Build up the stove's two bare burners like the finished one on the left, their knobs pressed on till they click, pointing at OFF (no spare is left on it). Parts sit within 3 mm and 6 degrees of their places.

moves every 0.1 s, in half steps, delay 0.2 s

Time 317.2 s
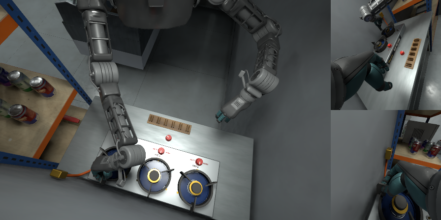C565 R444681256484591461404494526000t515539623i523553625m506553625r490543556e442639352 L573670322508600499581495559036t515478624i524428626m507428626r490460566e626633416

hold
Rt504536480m498481489
R502502498
R502506498500502500500
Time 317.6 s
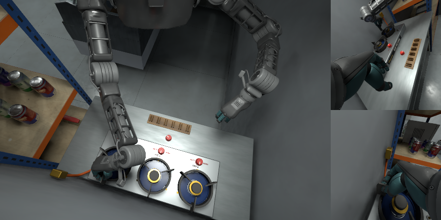C565 R444681256484591461404495526000t515539623i523553625m506553625r490543556e442639353 L574670322508600499581495559036t515478624i524428626m507428626r490460566e626633416

R502510498e500490494
R502512498e496492494
R500510500
R500510500
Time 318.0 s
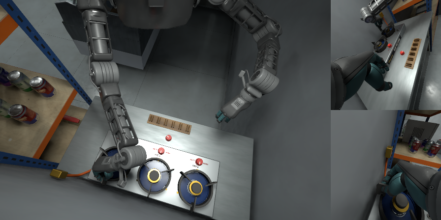C565 R444683255484590461404494527000t515539623i523553625m507553625r490543556e443638352 L574670322508600498581495559036t515478624i524428626m507428626r490460566e626633416

R500510500
R500510500
R500508500
R500508500
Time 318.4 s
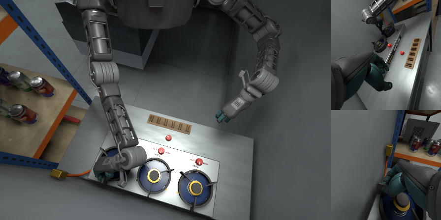C565 R444685255484591461404494527000t515539623i523553625m507553625r490543556e443637352 L574670322508600498581495559036t515478624i524428626m507428626r490460566e626633416

R502506500
R502506500
R500504500e496494496
R500504500e494494496
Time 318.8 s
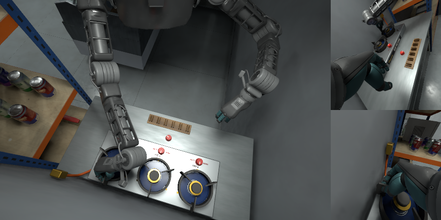C565 R444687255484591461404495527000t515539623i523553625m507553625r490543556e443637352 L574670322508600498581495559036t515478624i524428626m507428626r490460566e626633416

R498508500e498496498
R500512500e502498498
R500500502
hold
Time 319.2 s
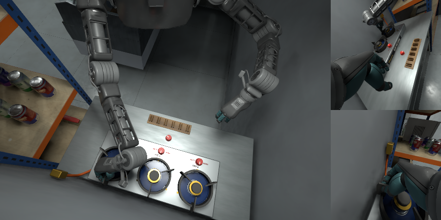C565 R444687255484590460404494527000t515540623i523553625m507553625r490543556e443636351 L573669322508600498581495559036t515478624i524428626m507428626r490460566e626633416

hold
hold
hold
R500500500
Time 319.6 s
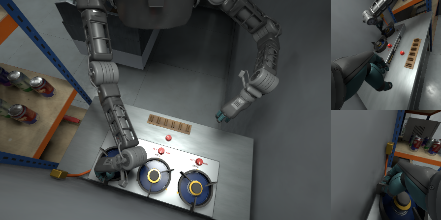C565 R444687255484591461404495527000t514539623i523553625m507553625r490543556e443636351 L573670322508600498581495559036t515478624i524428626m507428626r490460566e626633416

R500500500500502500500t504535480m498480487
R500496500500504500500
R500494500500506502500
hold
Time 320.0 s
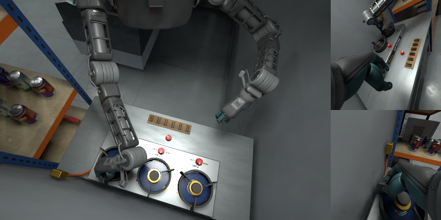C565 R444687255484591461404495528000t514539623i523553625m506553625r490543556e443636351 L573670322508600498581495559036t515478624i524428626m507428626r490460566e626633416

R502496498500502500500
R500500500500502500500
Re498490496
R500502500
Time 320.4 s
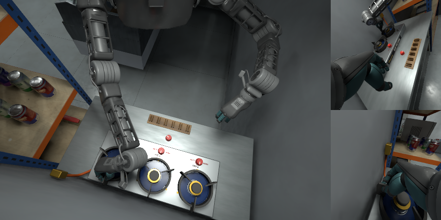C565 R444687255482590461405494530000t514539623i523553625m505553625r490543556e445634350 L574670322508600499581495559036t515478624i524428626m507428626r490460566e626633416

R498504500
hold
R500504500
R500506500
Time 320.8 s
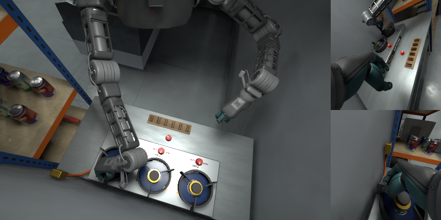C565 R444687255481590461405494531000t514539623i523553625m505553625r490543556e444633350 L573670322508600499581495559036t515478624i524428626m507428626r490460566e626632416

R500500500
hold
R500500500
hold
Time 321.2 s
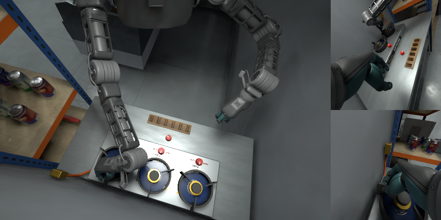C565 R444687255482590461405494531000t514539623i523553625m505553625r490543556e445633350 L574670322508600499581495559036t515478624i524428626m507428626r490460566e626632416

hold
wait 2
R500498500500498502500
R500496500502498502500
R500494500502498502500
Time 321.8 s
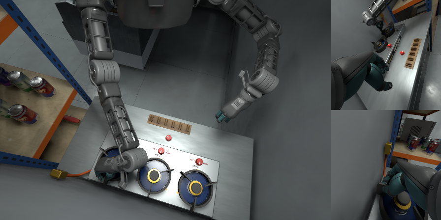C565 R444687255482590461405494531000t514539623i523553625m505553625r490543556e445633350 L573670322508600498581495559036t515478624i524428626m507428626r490460566e626632416

R500494500
hold
R498502500
R500504498
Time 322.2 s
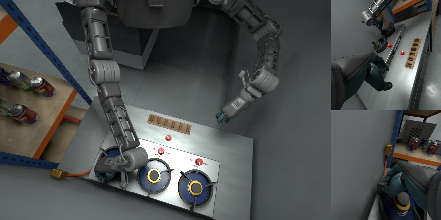C565 R444686255481590462405492529000t514539623i523553625m505553625r490543556e444633350 L574669322508600498581495559036t515478624i524428626m507428626r490460566e626632416

R502504498
R500504500
R500504500
R500508500
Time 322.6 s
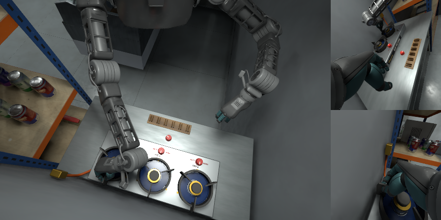C565 R444687255481590462405492529000t514539623i523553625m505553625r490543556e445633350 L574670322508600498581495559036t515478624i524428626m507428626r490460566e626632416

R502508500500498500500
R500510500e496496498
R500512500e498490496
R500506500
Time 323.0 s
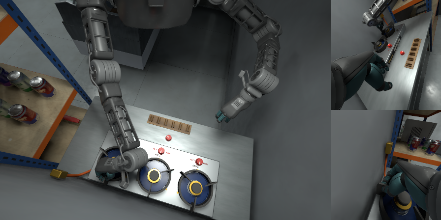C565 R444689255481590462405492529000t514539623i523553625m505553625r490543556e445633350 L574670322508600498581495559036t515478624i524428626m507428626r490460566e626632416

hold
hold
hold
Rt502524489i497486494m500486492
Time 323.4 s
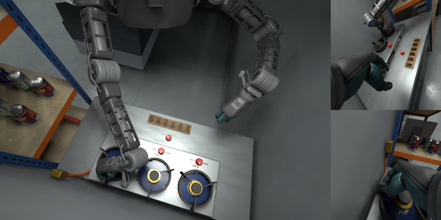C565 R444690255481590462405492529000t514539623i523553625m505553625r490543556e445632349 L574670322508600499581495559036t515478624i524428626m507428626r490460566e626632416

R500500500t500506498i499497499m500497499
Rt500499500i500501500m501502500
Rt500497500i500504500m503504500
Rt500494500i500508500m501507500r500500501
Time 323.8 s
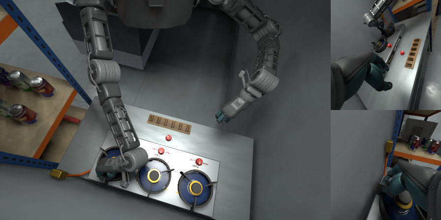C565 R444690255481590462405492529000t514538624i523553625m501552625r490543556e445632349 L573670322508600499581495559036t515478624i524428626m507428626r490460566e626632416

Rt501492500i500510499m501509499r500498505
Rt501494501i500507500m502507500r500499505
Rt501498500i501503500r500499505
Rr500499505
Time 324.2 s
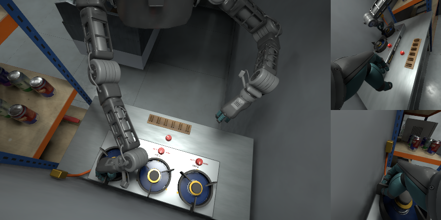C565 R444690255481590462405492529012t514533624i523560625m505560625r490542557e445632349 L573670322508600498581495559036t515478624i524428626m507428626r490460566e626632416

Rt500501500r500499505
hold
hold
R500490500t500491500i500509500m500509500
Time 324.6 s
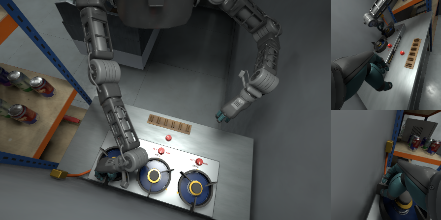C565 R444690255481590462405492529018t515531624i524563625m507564625r490540564e445632349 L574670322508600498581495559036t515478624i524428626m507428626r490460566e626632416

R500478500t500487500i500513500m500513500
R498458500
R502444502
R514442509502492500500
